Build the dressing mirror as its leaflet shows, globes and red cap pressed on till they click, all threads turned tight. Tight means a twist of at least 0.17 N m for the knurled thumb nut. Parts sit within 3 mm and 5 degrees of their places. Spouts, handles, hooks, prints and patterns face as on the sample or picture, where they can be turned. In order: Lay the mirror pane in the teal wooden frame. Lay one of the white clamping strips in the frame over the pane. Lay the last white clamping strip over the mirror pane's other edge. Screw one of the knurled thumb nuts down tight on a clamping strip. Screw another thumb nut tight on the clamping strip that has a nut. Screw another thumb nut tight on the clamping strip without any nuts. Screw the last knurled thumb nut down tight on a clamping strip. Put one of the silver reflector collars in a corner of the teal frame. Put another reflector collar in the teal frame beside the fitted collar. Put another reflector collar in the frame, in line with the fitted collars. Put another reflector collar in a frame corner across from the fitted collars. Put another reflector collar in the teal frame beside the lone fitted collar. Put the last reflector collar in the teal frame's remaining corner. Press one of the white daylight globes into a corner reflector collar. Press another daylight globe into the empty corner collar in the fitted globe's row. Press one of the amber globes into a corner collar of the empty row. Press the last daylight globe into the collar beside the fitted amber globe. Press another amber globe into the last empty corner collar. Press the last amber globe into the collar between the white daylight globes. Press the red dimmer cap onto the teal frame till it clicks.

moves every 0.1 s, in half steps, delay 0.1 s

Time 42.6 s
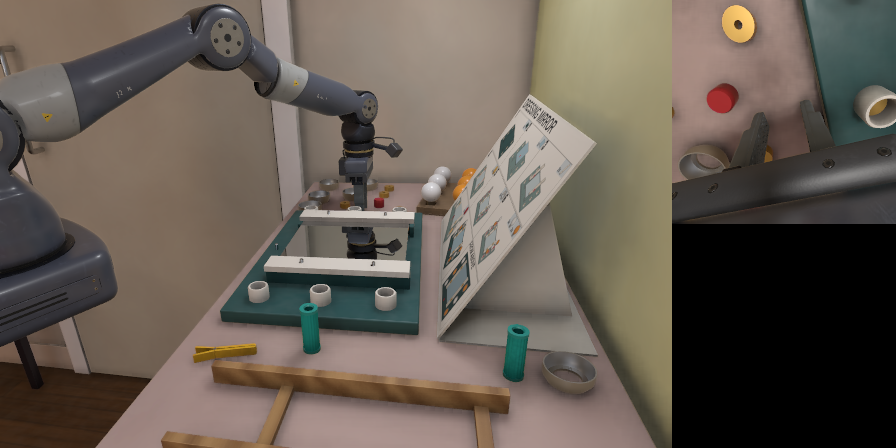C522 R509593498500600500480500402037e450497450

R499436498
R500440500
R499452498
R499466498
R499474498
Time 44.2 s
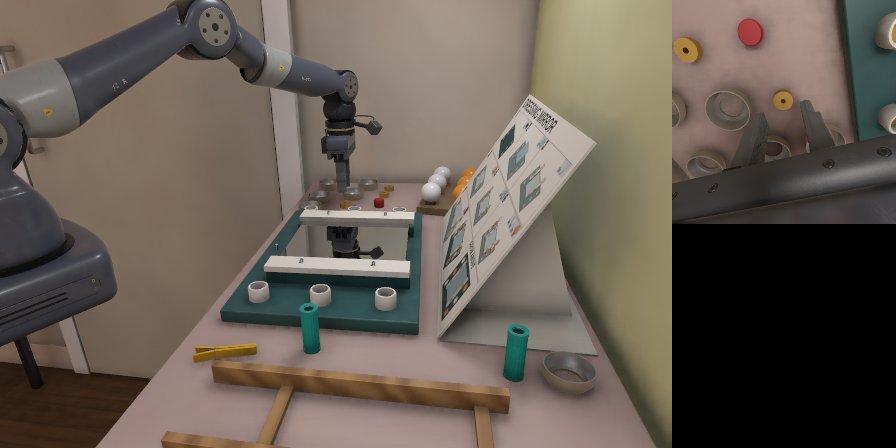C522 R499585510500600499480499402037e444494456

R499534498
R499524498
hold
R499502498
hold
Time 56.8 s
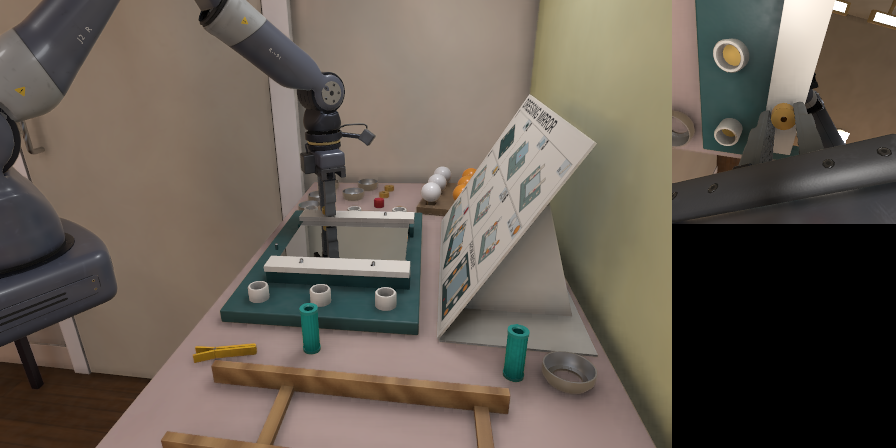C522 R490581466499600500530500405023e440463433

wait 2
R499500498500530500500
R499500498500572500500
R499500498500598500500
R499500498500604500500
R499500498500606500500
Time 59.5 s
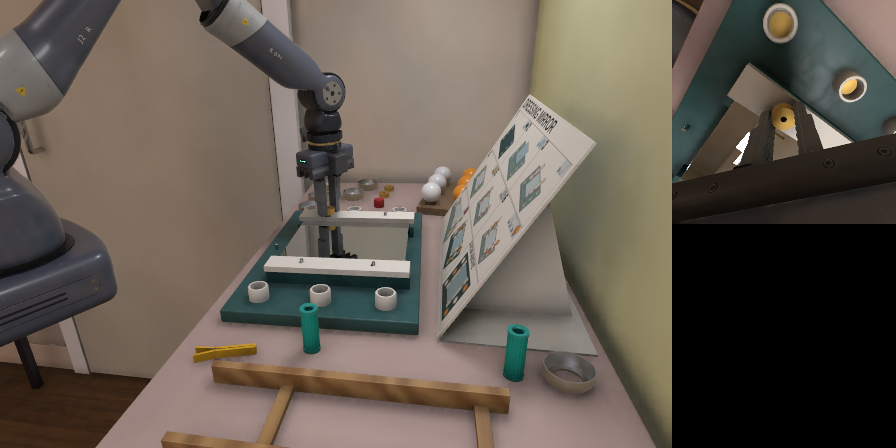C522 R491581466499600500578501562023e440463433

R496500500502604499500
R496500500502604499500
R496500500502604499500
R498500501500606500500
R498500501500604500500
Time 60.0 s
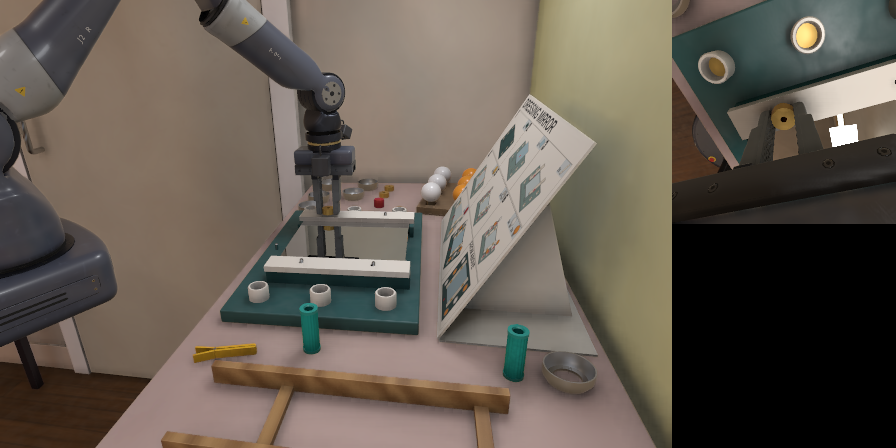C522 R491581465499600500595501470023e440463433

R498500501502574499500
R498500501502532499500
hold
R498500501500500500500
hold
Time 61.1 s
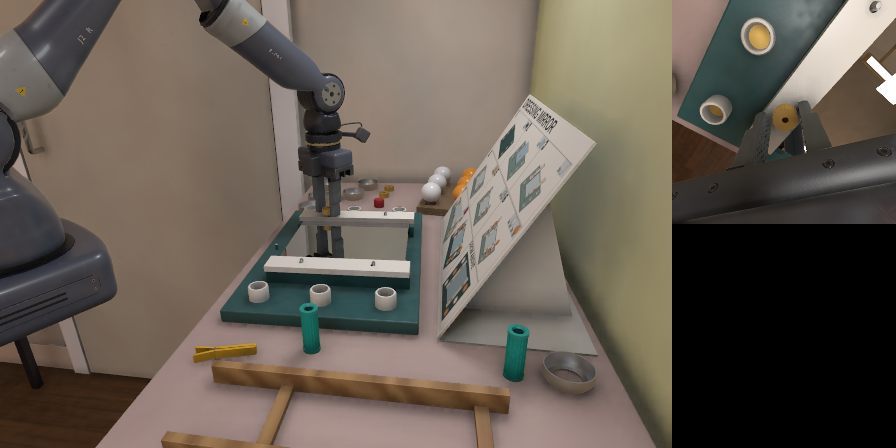C522 R490581466499600500567500426033e440463433

R499498498500416500500
R499498498500386500500
R499498498500380500500
R499498498500378500500
R499498498500380500500
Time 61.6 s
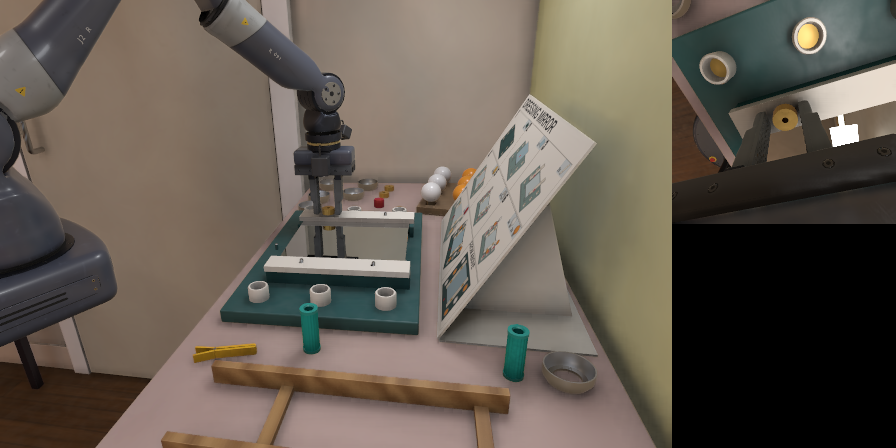C522 R490581466499600500600501490033e440463433

R499500498500378500500
R499500498500378500500
R499498498500378500500
R499498498500380500500
R499498498500380500500
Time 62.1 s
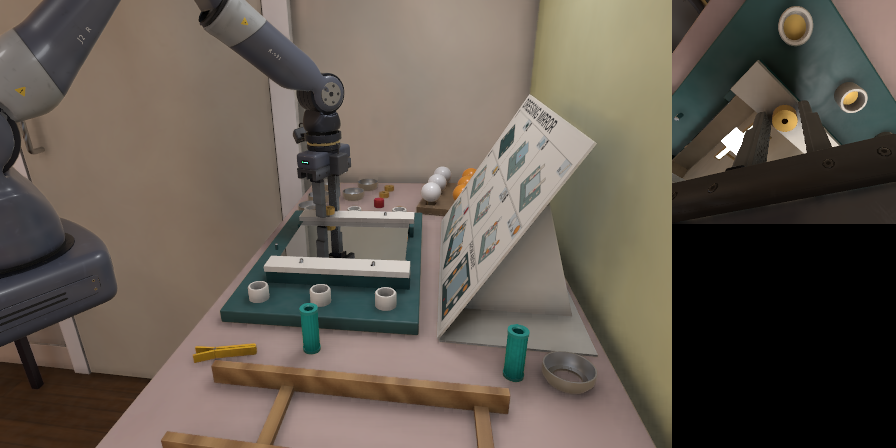C522 R490581466500600500551500586033e440463433

R499500498500378500500
R499498498500380500500
R499498498498380501500
R499498498498380501500
R498500501500380500500
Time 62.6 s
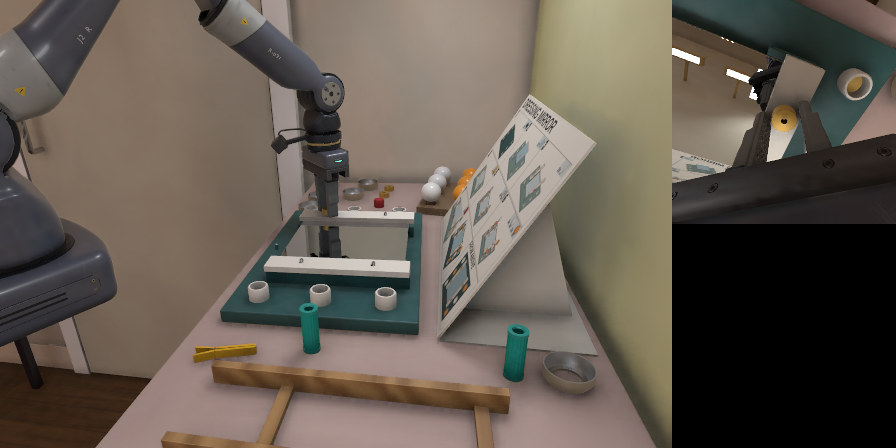C522 R490581466499600500445500583033e440463433

R499500498500380500500
R499498498500380500500
R499498498500378500500
R499498498500380500500
R499498498500380500500
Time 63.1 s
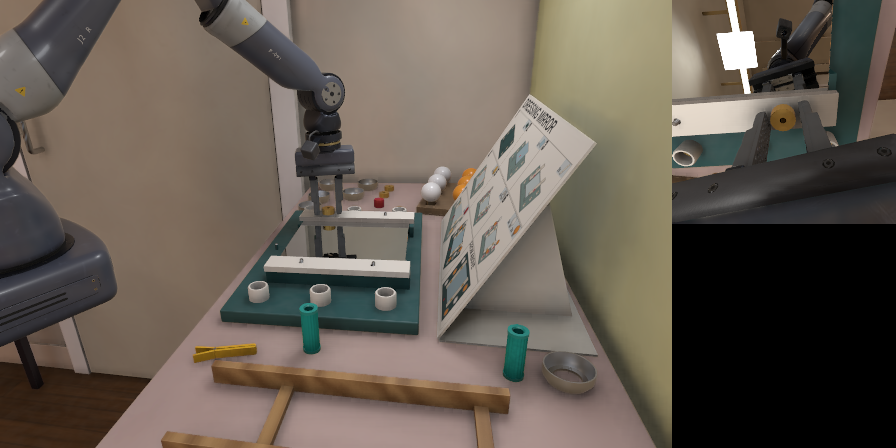C522 R490581466499600500400499498033e440463433

R499498498500380500500
R499498498500380500500
R499500498500378500500
R500500500500380500500
R500498500500382500500
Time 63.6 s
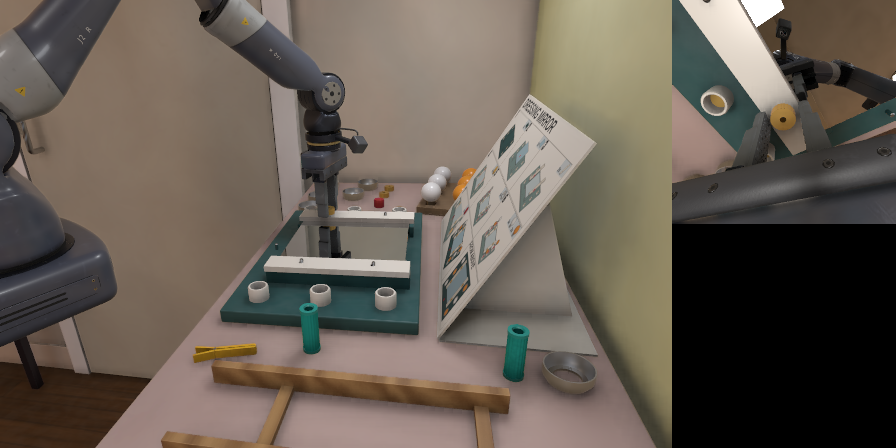C522 R490581466499600500459499409033e440463433

R497498499500414500500
R499498498502464499500
R499498498
R499498498500500500500
hold
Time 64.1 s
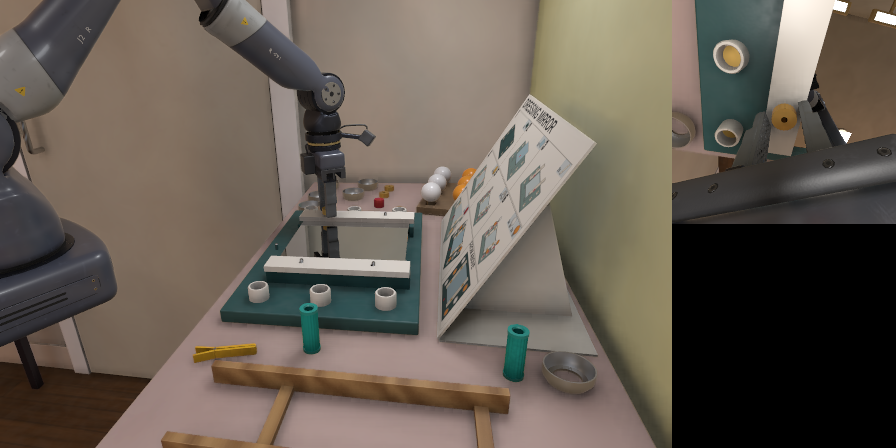C522 R491581466499600500529500404033e440463433

R499500498500500500467
hold
hold
hold
hold
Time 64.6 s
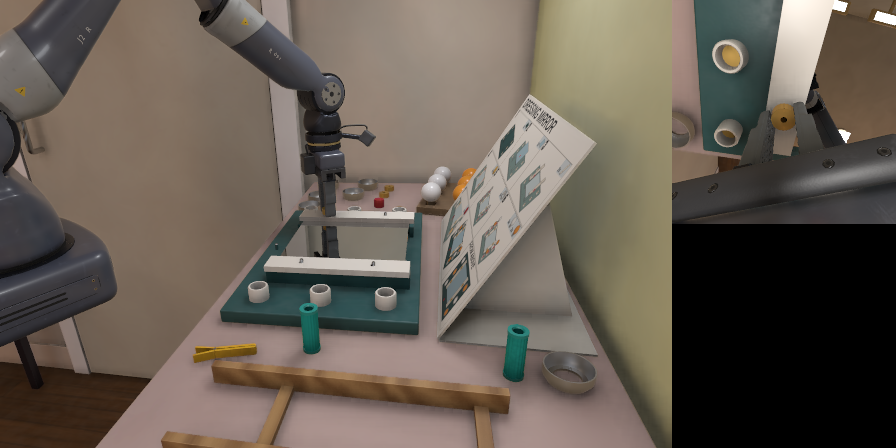C522 R491581466499600500529500404023e440463433

hold
R497498499500502500500
R497498499500534500500
R497498499500578500500
R499498498500604500500
R499498498500610500500
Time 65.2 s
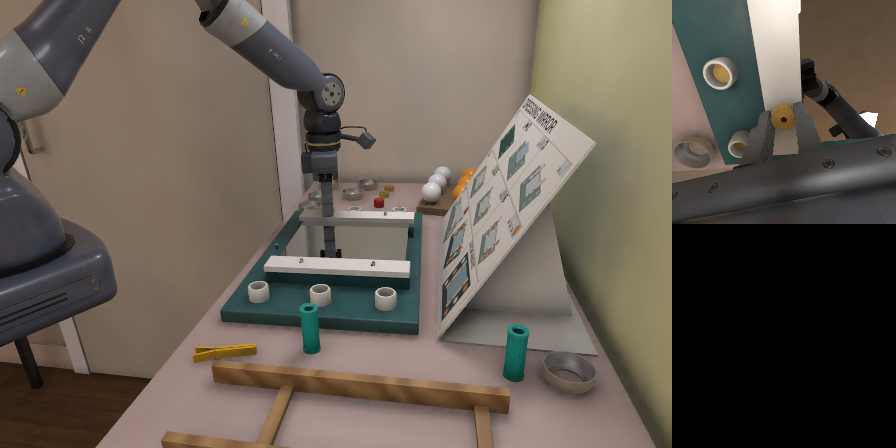C522 R490581466499600500492500400023e440463433

R499498498500612500500
R499498498500612500500
R499498498500612500500
R499498498500610500500
R498498497500610500500
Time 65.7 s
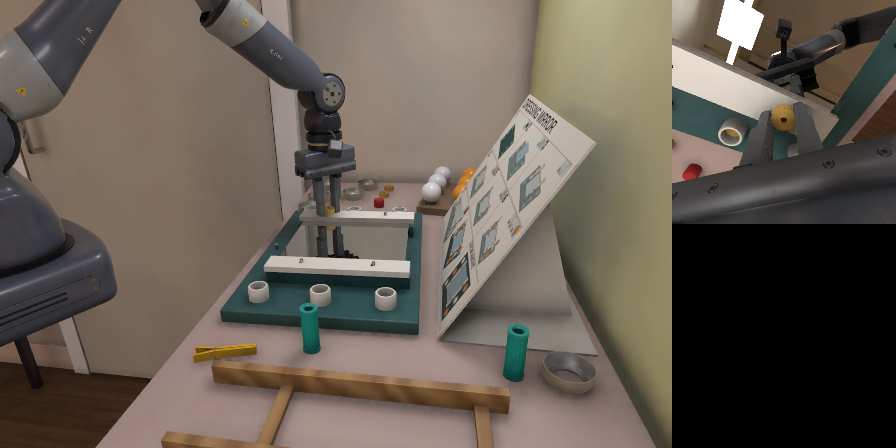C522 R491581466499600500410499457023e440463433

R496498498500612500500
R496498498500614500500
R496498498500612500500
R496498498499612498500
R496498498499612498500
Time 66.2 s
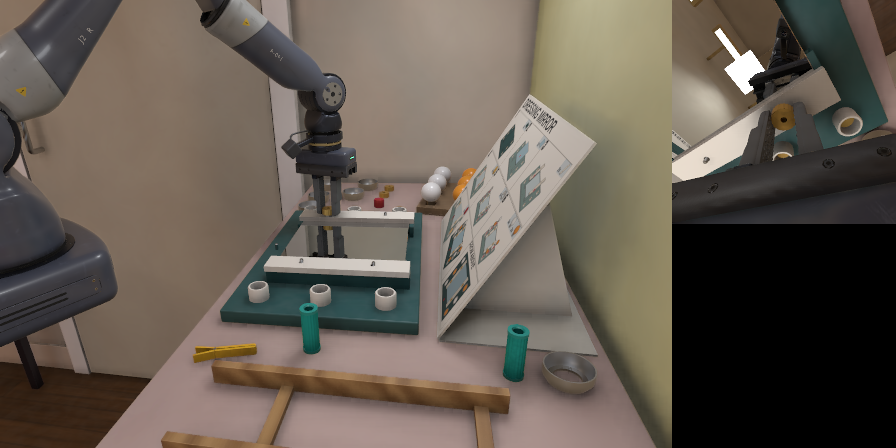C522 R491581466499600500417499556023e440463433

R496498498500612500500
R496498498500614500500
R496498498500612500500
R496498498502612499500
R495498499502612499500
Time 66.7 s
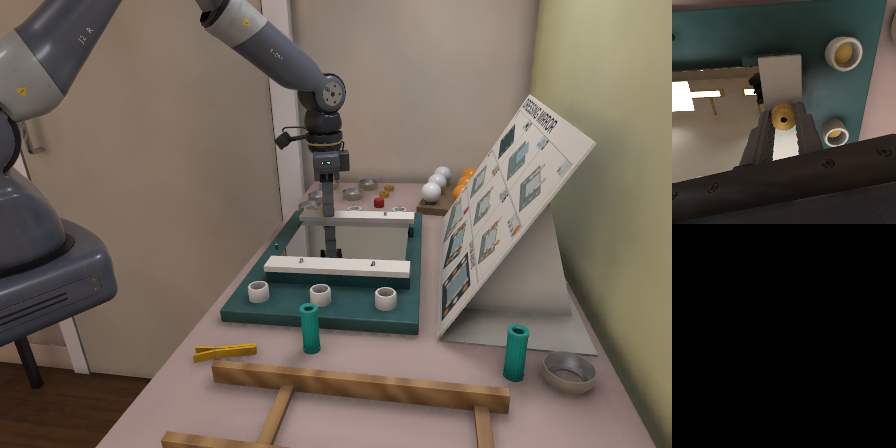C522 R491581466499600500507500600023e440463433

R496498500500612500500
R496498500501612502500
R496498500501612502500
R496498500500612500500
R497498499502610499500
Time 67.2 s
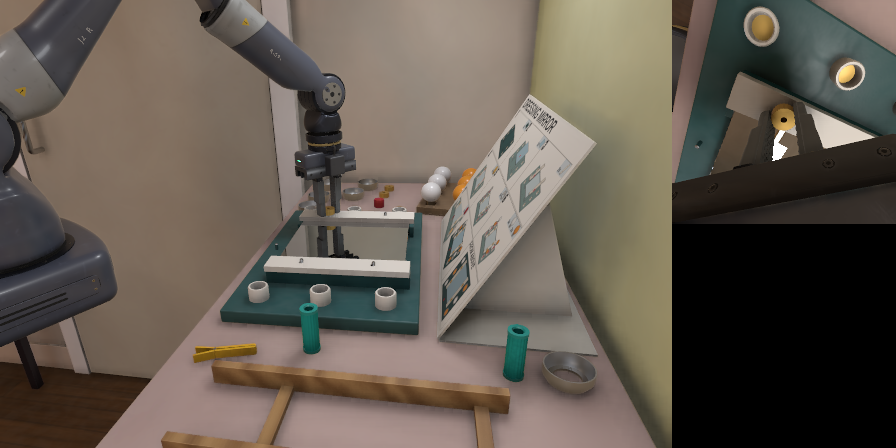C522 R491581466499600500590501544023e440463433

R497498499502610499500
R497498499502612499500
R497498499502612499500
R497498499500612500500
R497498499500580500500
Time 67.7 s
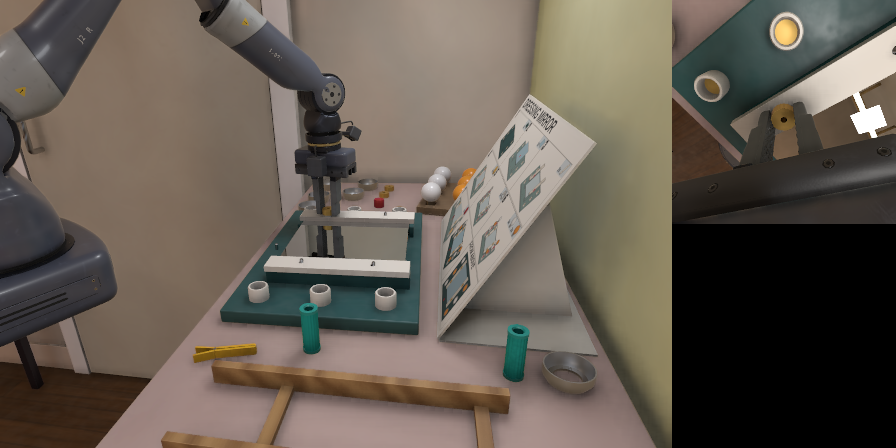C522 R491581466499600500584501446023e440463433

R497498499500534500500
hold
hold
R497498499500500500510
hold
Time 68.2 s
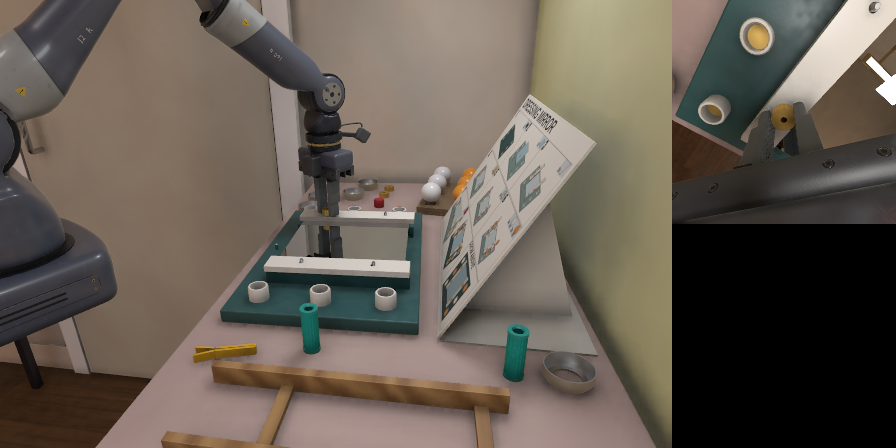C522 R491581466499600500567500426023e440463433

hold
hold
R500500500500484500500
R500500500500440500500
R499498498500400500500
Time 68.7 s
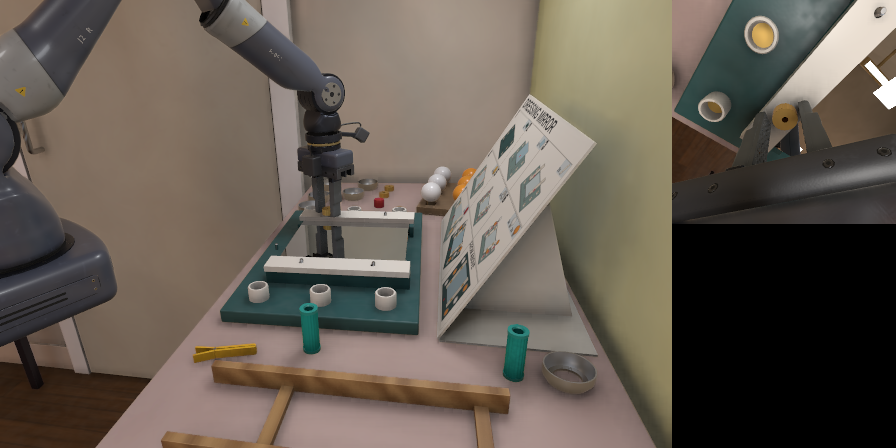C522 R490581466499600500575501433033e440463433

R498498497500384500500
R499498498500378500500
R499498498500380500500
R499500498500380500500
R499500498500380500500
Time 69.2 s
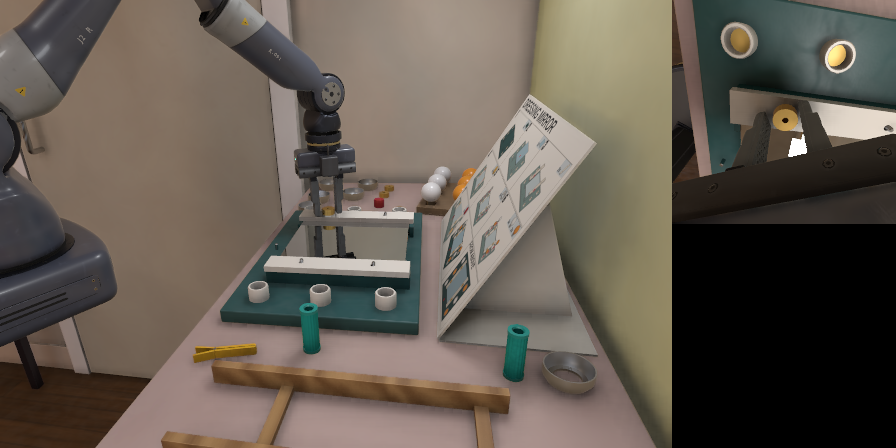C522 R490581466499600500594501535033e440463433

R499498498500380500500
R499498498500380500500
R499498498500380500500
R499500498500380500500
R499500498500378500500
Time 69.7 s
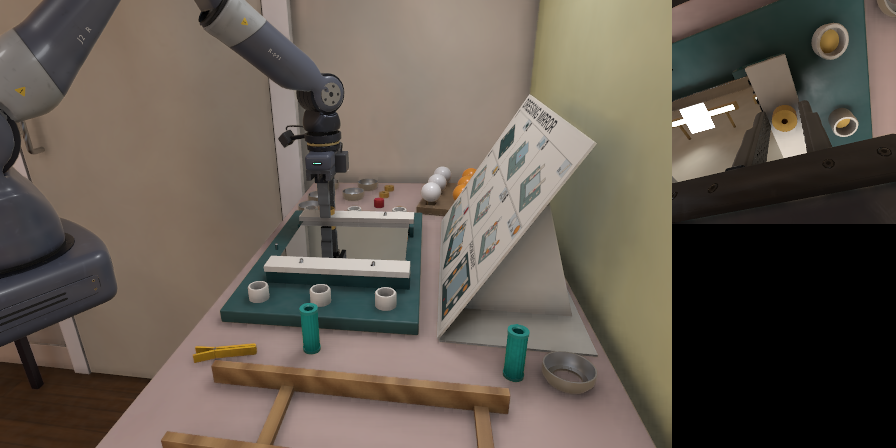C522 R490581466500600500521500598033e440463433

R499498498500380500500
R499498498500378500500
R500498500500378500500
R500500500498380501500
R499500498499378498500
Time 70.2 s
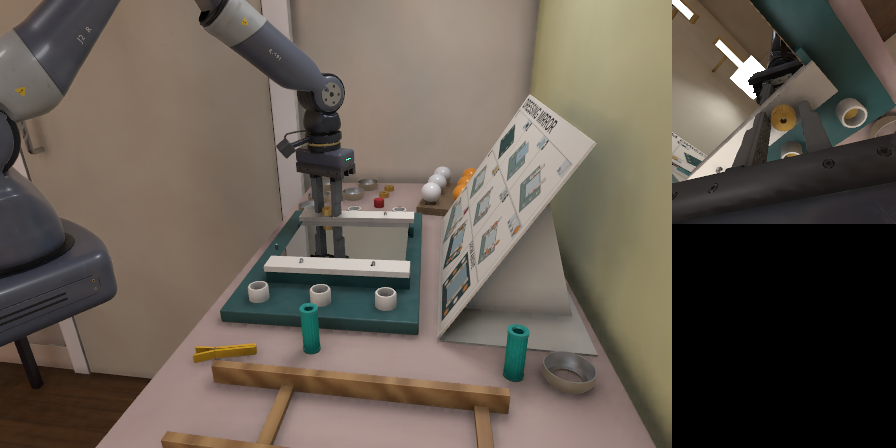C522 R491581466499600500414499551033e440463433

R499498498500382500500
R499498498500382500500
R499500498500380500500
R497498499500380500500
R499498498500378500500
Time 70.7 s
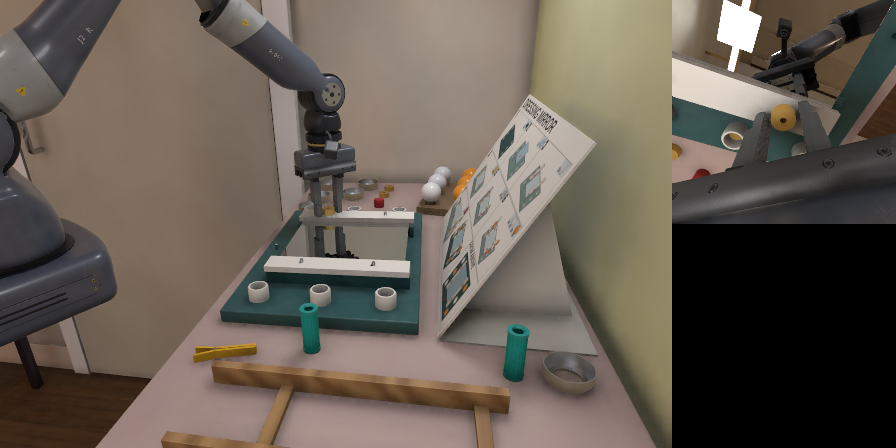C522 R491581466499600500411499455033e440463433

R499498498500380500500
R499500498500378500500
R500500500500378500500
R499498498500394500500
R497498499500440500500
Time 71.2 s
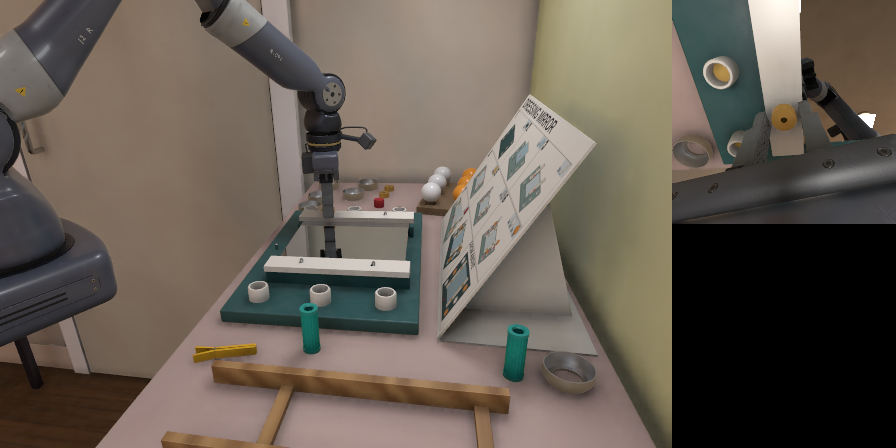C522 R491581466499600500512500401033e440463433

hold
hold
R499500498502500499467
hold
hold
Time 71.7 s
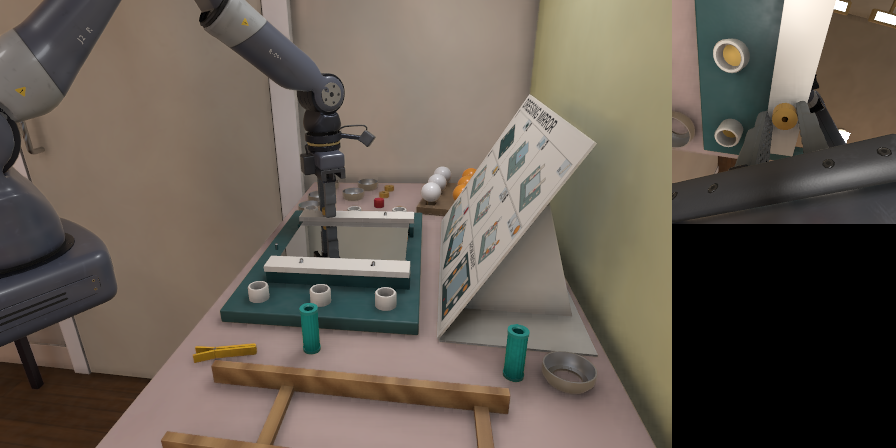C522 R490581466499600500529500404025e440463433

hold
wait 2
R499498498500502500500
R499498498500534500500
R499498498500578500500
R499498498500604500500
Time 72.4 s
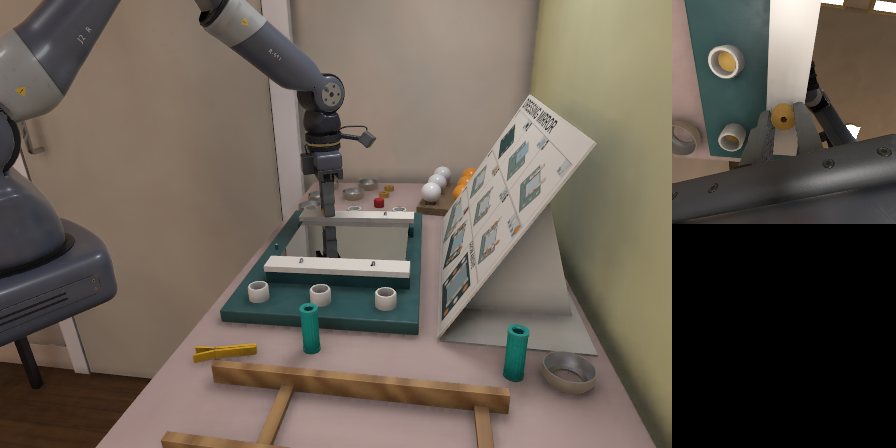C522 R490581466499600500512500401023e440463433

R499498498500612500500
R499498498500612500500
R499498498500612500500
R499500498500612500500
R499500498500610500500
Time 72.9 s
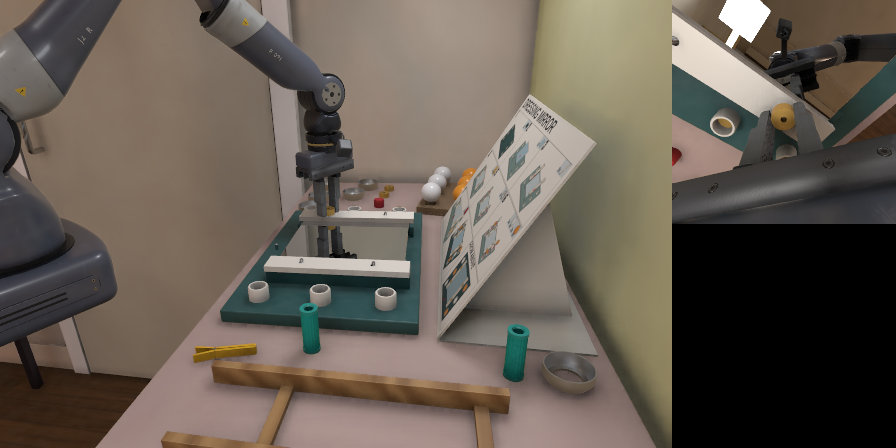C522 R491581466499600500420499439023e440463433

R498500497500610500500
R498500497500612500500
R496500498500612500500
R496500498500612500500
R496500498500612500500
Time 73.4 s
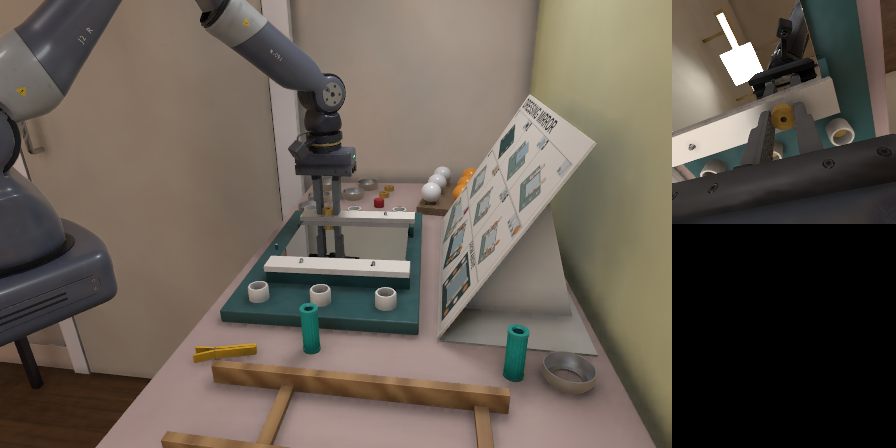C522 R491581466499600500407499537023e440463433

R496500498500612500500
R496500498500590500500
R496500498500560500500
R497500499500544500500
R497500499500540500500
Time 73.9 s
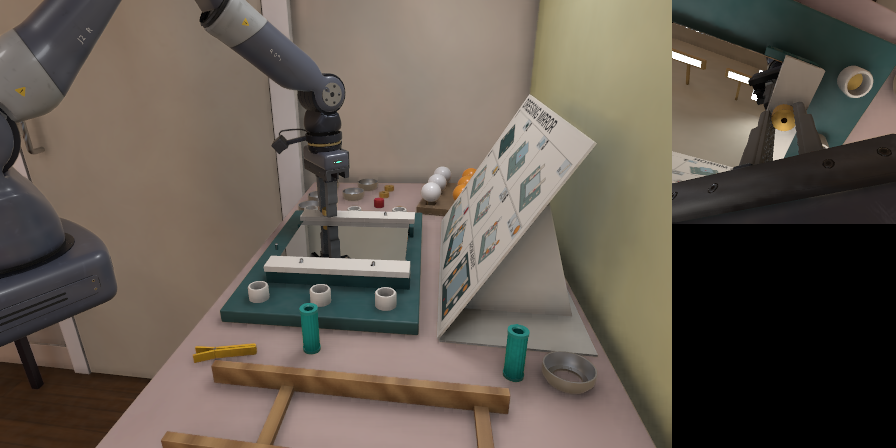C522 R491581466499600500458500591023e440463433

R499498498500490500500
hold
hold
hold
hold
R500498500500512500500
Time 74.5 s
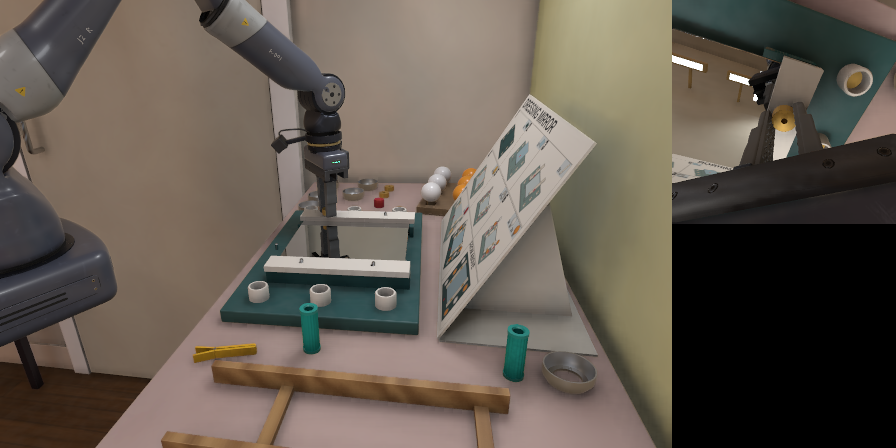C522 R490581466499600500461500592023e440463433

R500498500500524500500
R500498500500520500500
hold
hold
R500498500500514500500
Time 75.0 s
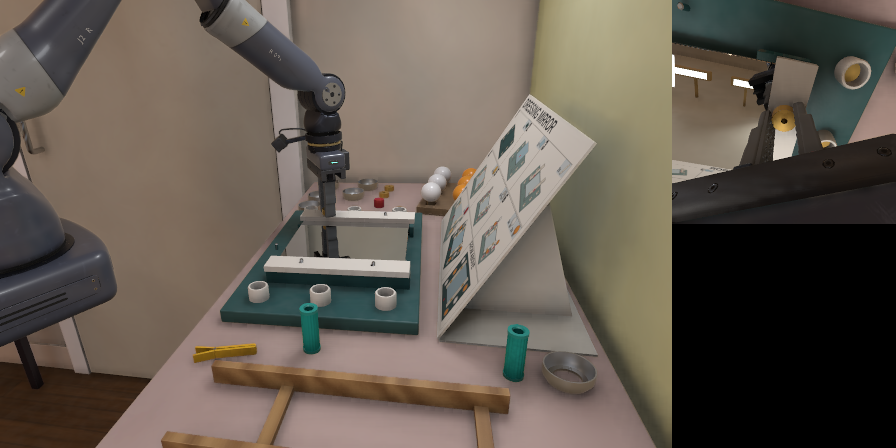C522 R490581466499600500471500596023e440463433

R500498500500524500500
R499498498500520500500
hold
hold
R499498498500514500500
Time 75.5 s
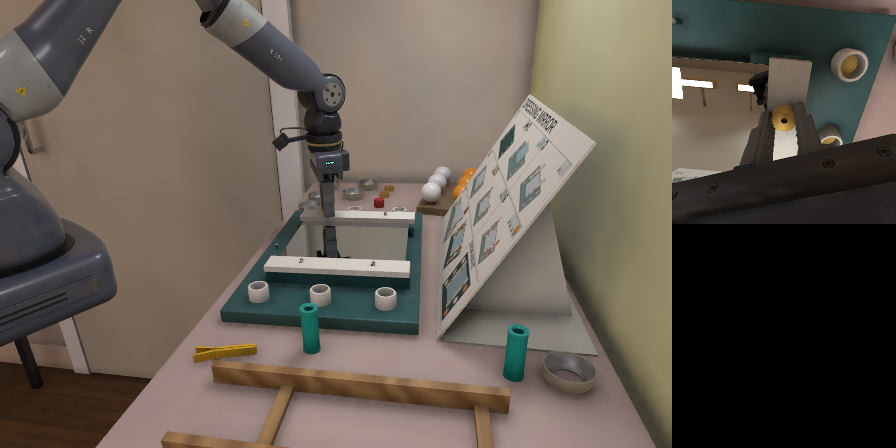C522 R490581466499600500482500598023e441463433

R499498498500526500500
R499498498500520500500
hold
hold
R499498498500516500500
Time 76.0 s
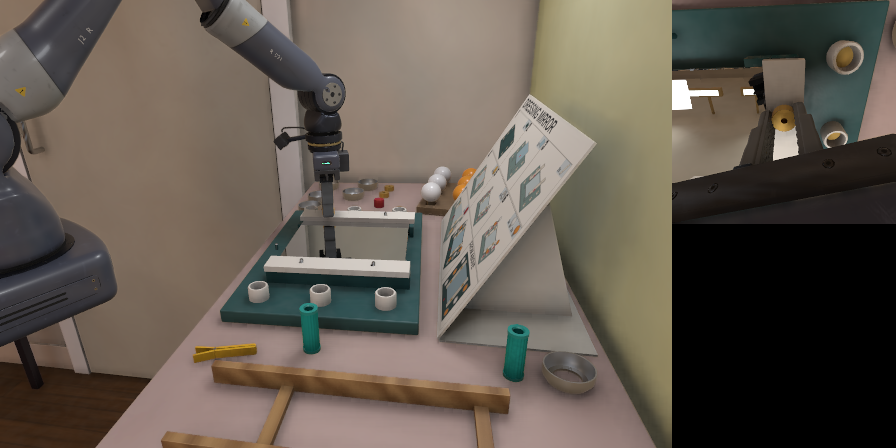C522 R490581466499600500494500600023e441463433

R499498498500526500500
R499498498500520500500
hold
hold
R499498498499504498514
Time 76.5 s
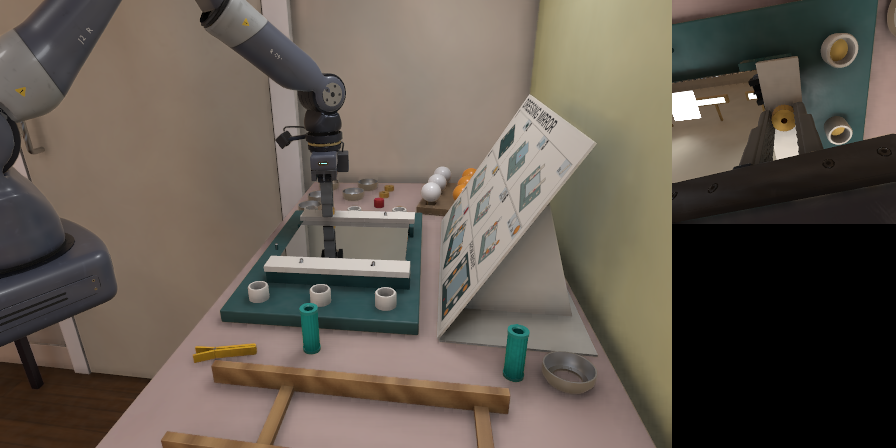C522 R490581466499600500505500600023e441463433

hold
hold
hold
R499496498
R496478500500498500500
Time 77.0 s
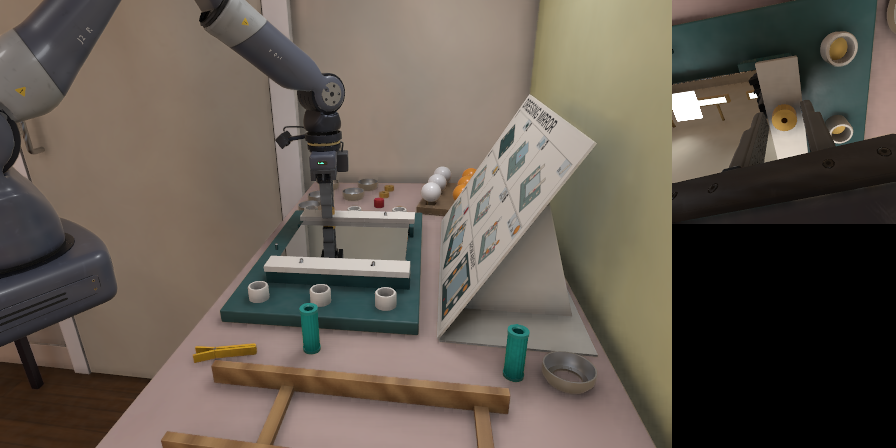C522 R490581466499600500507500600037e440463433

R488458500500490500500
R464452505500470500500
R434458511500448500500
R413474517500428500500
R403488521500418500500
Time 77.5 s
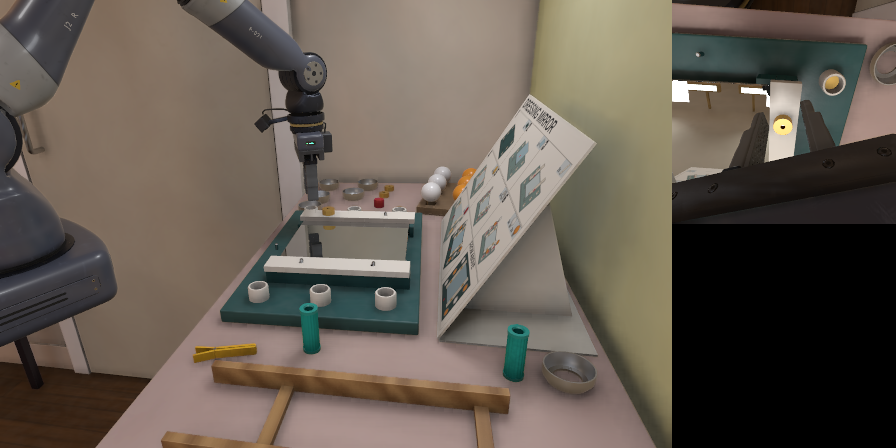C522 R481572468500600500478500598037e433456431

R400496527500414500500
R401498533500412500500
R407500539498412501500
R410500544498414501500
R409500547500412500500
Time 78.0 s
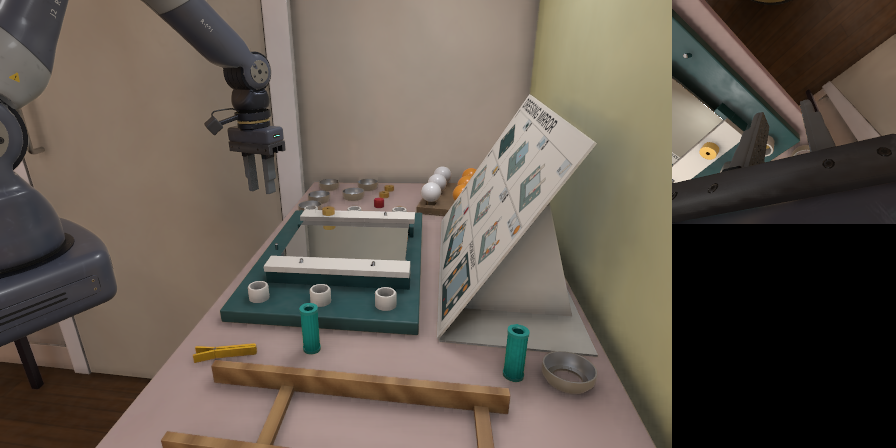C522 R457571475500600499419501558037e419448435

R412498548500414500500
R413498550500414500500
R414500551501412502500
R415500553499412503500
R415498556498412501500
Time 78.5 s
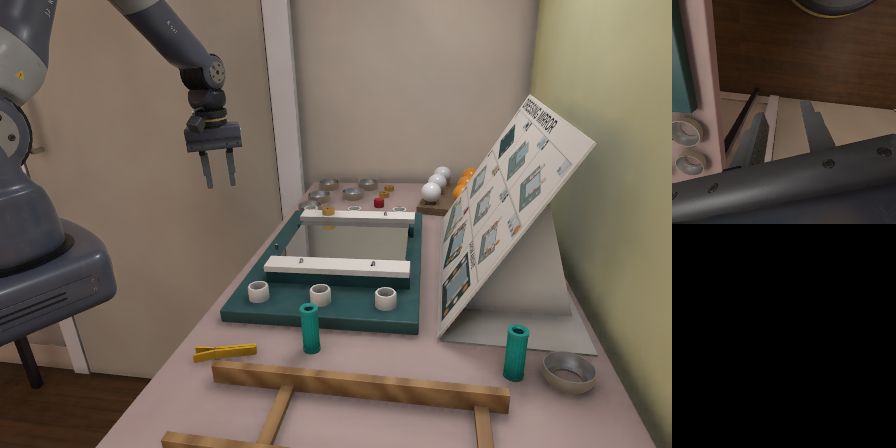C522 R433571488501600500402501480037e407447441

R415498556500412500500
R415500556501412502500
R415500556501412502500
R416498555500414500500
R418498554500416500500
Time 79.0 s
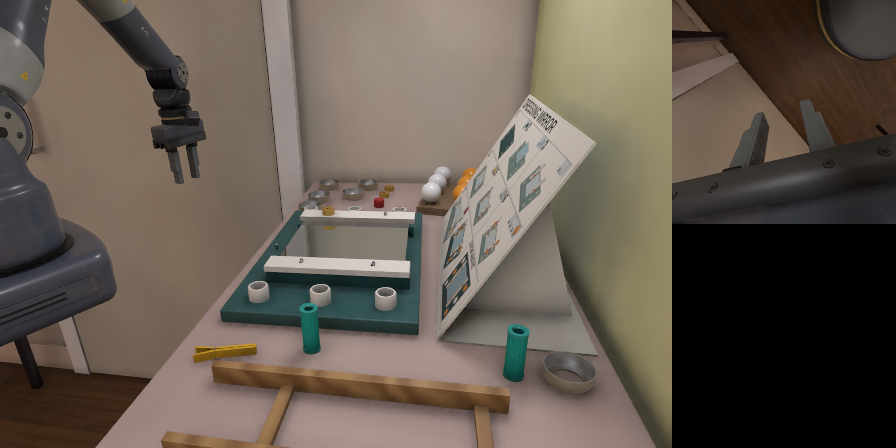C522 R410571503501600500448500415037e396449449

R425500550501420502500
R432500546501426502500
R437500542500434500500
R443502537500442500500
R450504533500448500500
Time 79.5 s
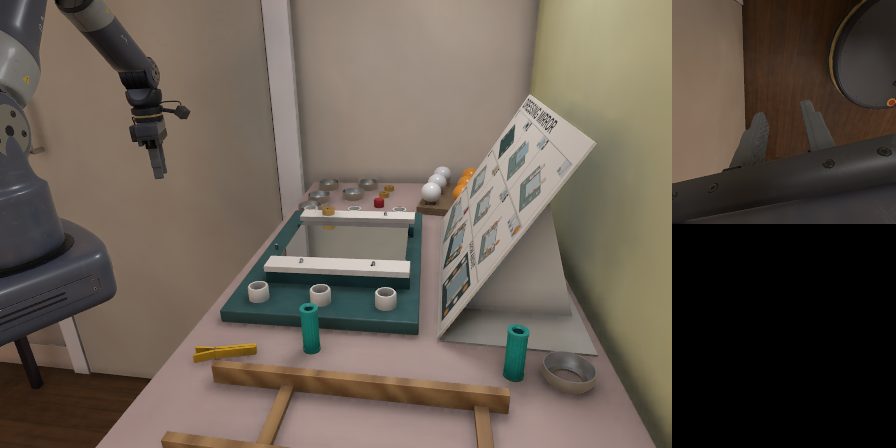C522 R390571517501600500518500402037e386454456

R458504527500454500500
R462504523500460500500
R469506518501468502500
R479510515501476502500
R486512508500486500500
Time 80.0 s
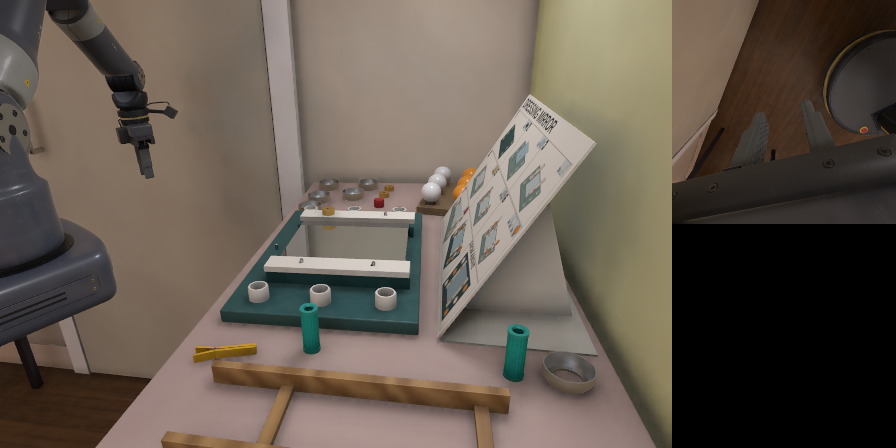C522 R378573525500600500558500418037e380458461

R494512501500494500500
R499506498
hold
hold
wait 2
R503498498
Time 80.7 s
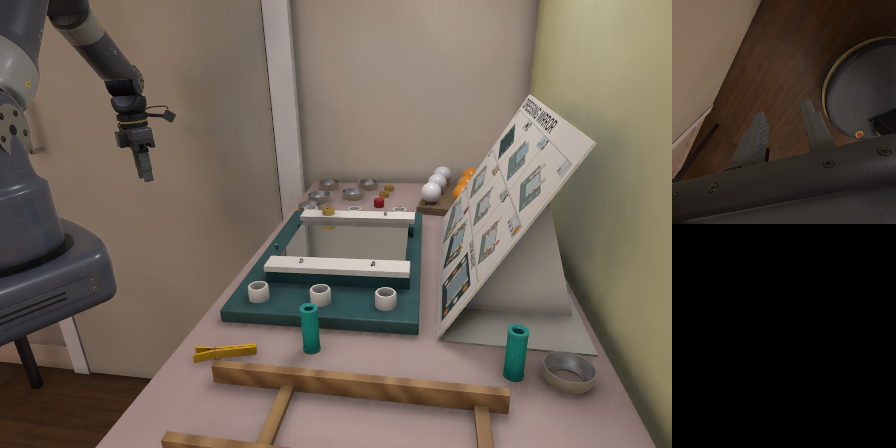C522 R376576526500600500561500421037e379460463

hold
hold
hold
B501501498
B502503491
B505506482
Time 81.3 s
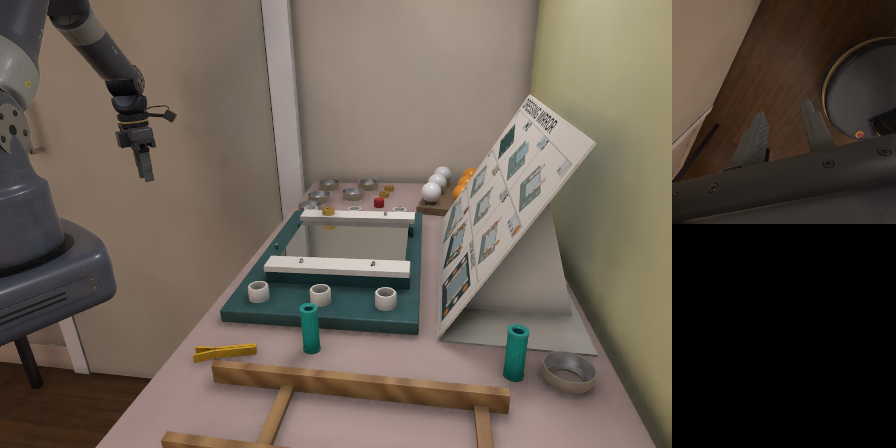C522 R377576526500600500561500421037e379460463

B508508473
B510511464
B512514454
B515517446
B518519439
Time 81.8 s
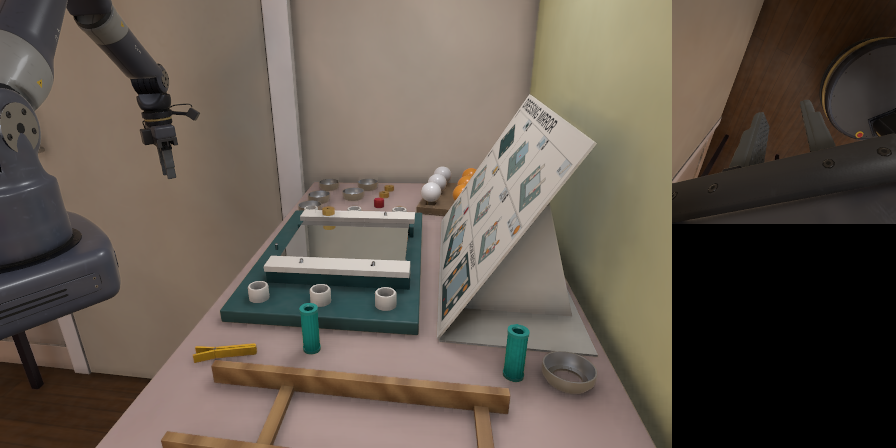C522 R392575531500600500552500414037e388460468

B519520434
B520521428
B521522425
B523524420
B524525418
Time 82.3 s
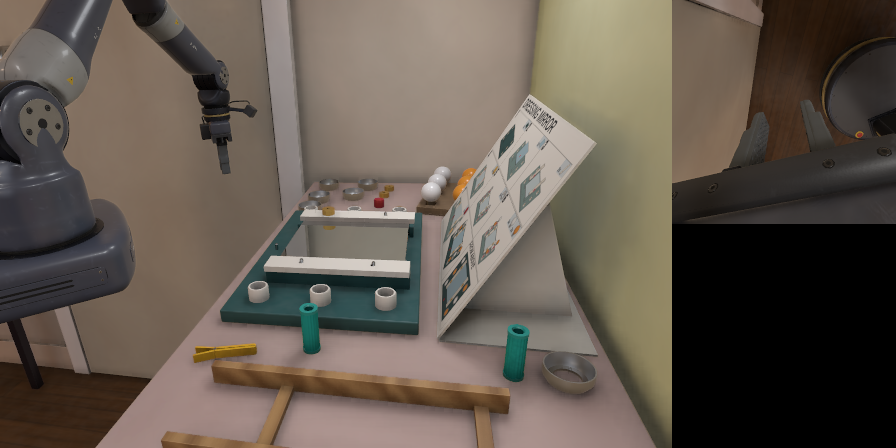C522 R428575536500600500529500404037e408460476

B524525418
B523524420
B523524420
B523523422
B522522426
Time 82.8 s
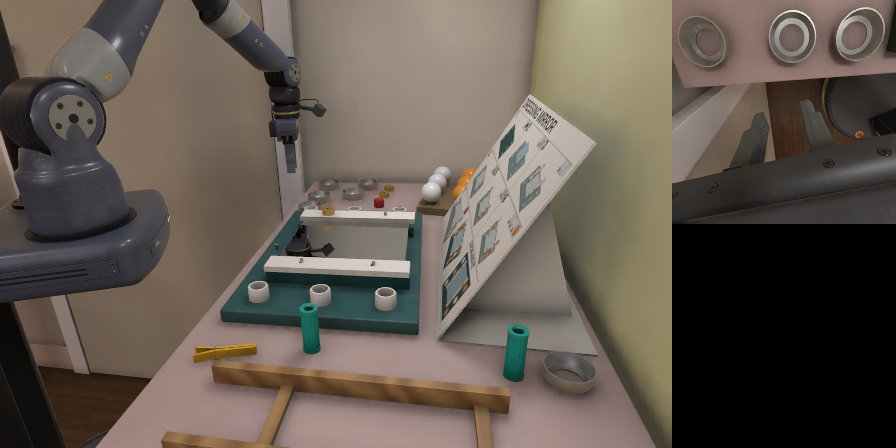C522 R472575530500600500498500400037e434460479

B519520432
B517519437
B516517445
B514515452
B511512460
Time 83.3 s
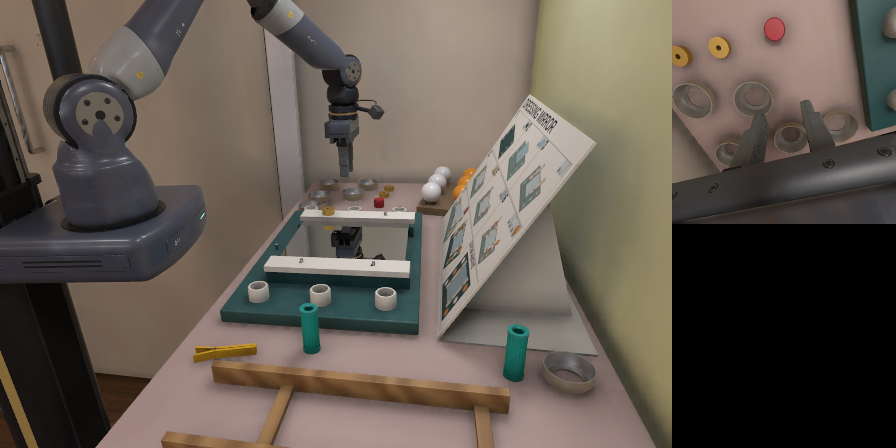C522 R504575515500600500474500404037e456460475

B508509469
B506507479
B503504489
hold
hold
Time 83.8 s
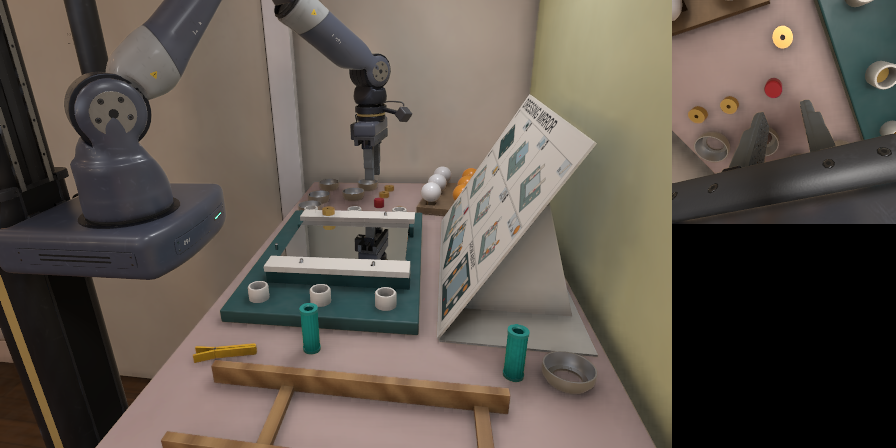C522 R517576507500600500464500407037e464460472

hold
hold
R507496519
R516492542
R525492565
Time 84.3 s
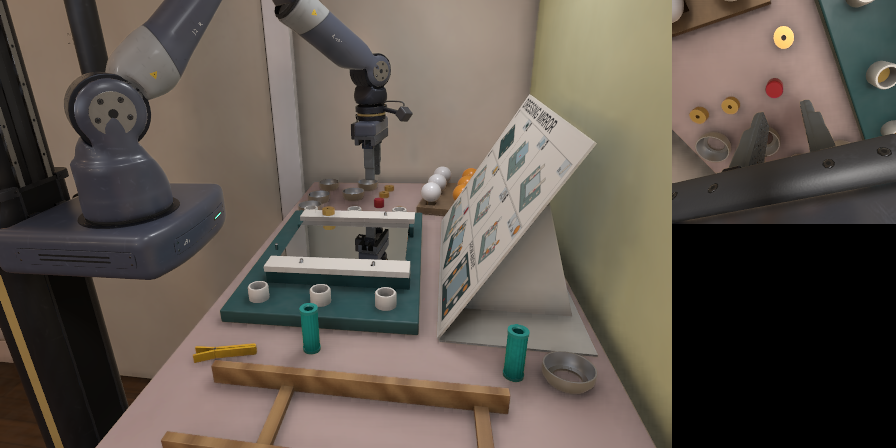C522 R517575508500600500464500407037e464461473

R530494578
R531494579
R528494574
R524496563502502499500
R520498553
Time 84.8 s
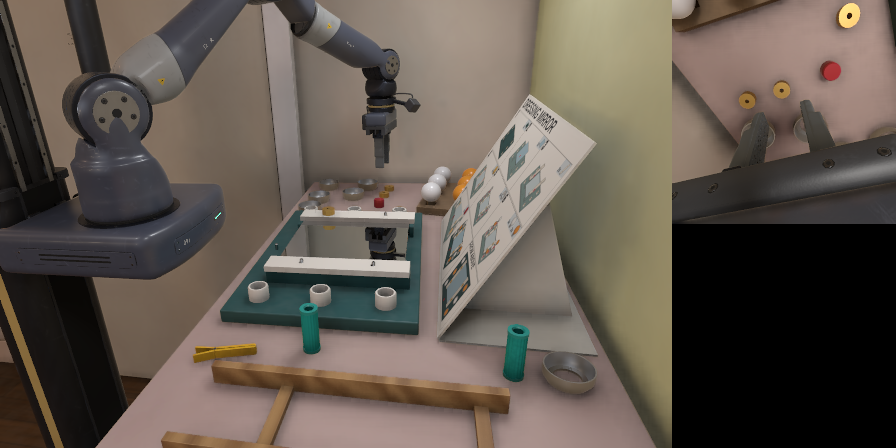C522 R525574528500600499464499407037e468472483

R517500544
R513502534
R508504521
R504506511
R500504504
